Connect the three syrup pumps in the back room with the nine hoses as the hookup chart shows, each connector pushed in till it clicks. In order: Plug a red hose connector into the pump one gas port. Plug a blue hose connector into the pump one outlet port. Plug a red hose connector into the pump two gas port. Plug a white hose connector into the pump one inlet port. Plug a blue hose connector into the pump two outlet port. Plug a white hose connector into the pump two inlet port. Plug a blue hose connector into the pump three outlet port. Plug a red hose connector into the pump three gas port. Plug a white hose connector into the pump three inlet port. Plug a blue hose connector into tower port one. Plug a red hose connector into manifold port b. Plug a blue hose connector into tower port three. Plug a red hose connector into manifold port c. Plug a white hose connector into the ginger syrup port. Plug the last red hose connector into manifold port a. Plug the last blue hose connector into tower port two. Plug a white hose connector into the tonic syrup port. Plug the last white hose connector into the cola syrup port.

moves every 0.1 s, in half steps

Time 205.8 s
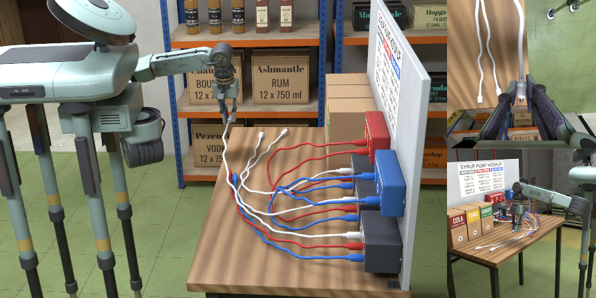C525 R494684724506598520404500526017e403644724

R546452463500536500500e545482505
R551474463500538500500e546492508
R555490463500538500500
R556500466500538500500
R556508466500538500500
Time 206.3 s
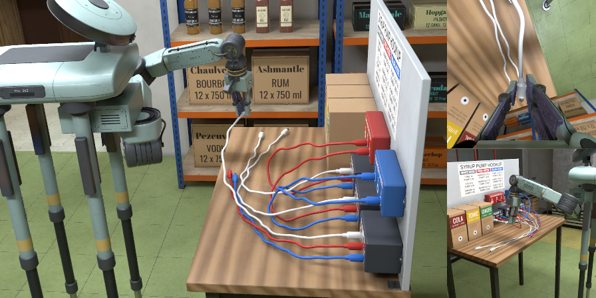C525 R507677715512598517419499558017e416642726

R559512465498538499500
R559512465498538499500e551508506
R557512464500538500500
R554510465501538498500
R556510466499538497500
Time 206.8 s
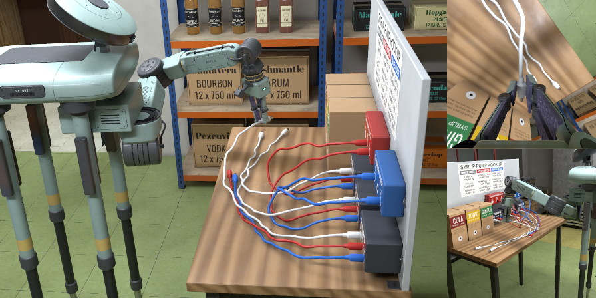C525 R523680705517598512445499583017e431645728

R556512466500538500500
R560516463500540500500
R559520465501538498500e554514496
R558524467501538498500e550514494
R558534467498538499500e553522494
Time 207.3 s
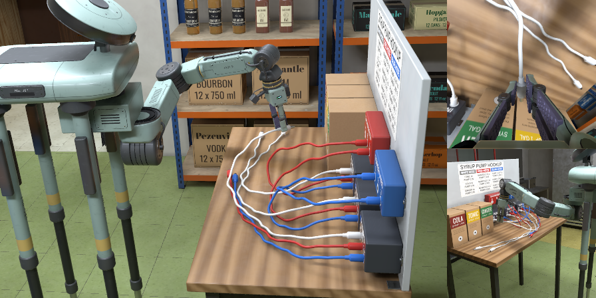C525 R537684696520598506475499597017e447649727

R559548468498538499500
R559564472500536500500
R559574474501532498500
R558564478501524498500
R555540486501514498500e544516485
